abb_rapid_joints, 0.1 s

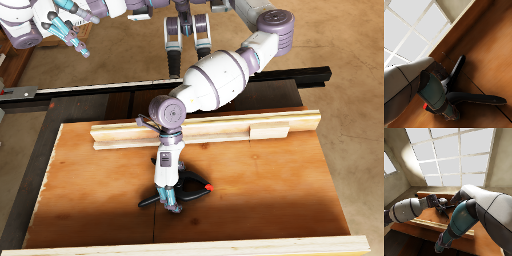R joints 126 59 -43 108 97 -84 66, 666 -211 391, 0 64 -77, 100 0 0, 85, tips 21 -14 152, 22 129 153, 9 54 93. L joints 133 17 -95 72 65 -70 46, 962 -17 40, 3 18 -98, -98 18 0, 108, tips 21 7 153, 30 -124 154, 6 -120 154. Torso joints 309. Camera 1292 92 814, -57 -6 -82, 2 100 -9
T_ROB_R: MoveAbsJ [126.2,59.3,-43.2,108.3,96.6,-83.6,66.5], vmax, fine, tool0;
T_ROB_R: g_MoveTo 85.1;
T_ROB_R: Set_thumb [21.3,-13.7,151.9];
T_ROB_R: Set_index [21.9,129.4,152.8];
T_ROB_R: Set_middle [8.7,54.3,93.1];
T_ROB_L: MoveAbsJ [133.0,17.5,-95.3,71.8,64.7,-70.1,46.3], vmax, fine, tool0;
T_ROB_L: g_MoveTo 107.8;
T_ROB_L: Set_thumb [20.6,6.6,152.8];
T_ROB_L: Set_index [30.1,-123.7,154.1];
T_ROB_L: Set_middle [6.2,-119.5,154.4];
Set_torso [309.0];

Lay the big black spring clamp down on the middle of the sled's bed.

T_ROB_R: g_MoveTo 85.6;
T_ROB_R: Set_thumb [21.7,-13.9,151.8];
T_ROB_R: Set_index [21.9,129.5,153.1];
T_ROB_R: Set_middle [8.8,54.8,92.3];
T_ROB_L: g_MoveTo 119.0;
T_ROB_L: Set_thumb [21.5,14.3,151.9];
T_ROB_L: Set_index [30.1,-130.3,153.2];
T_ROB_L: Set_middle [6.2,-130.1,154.5];
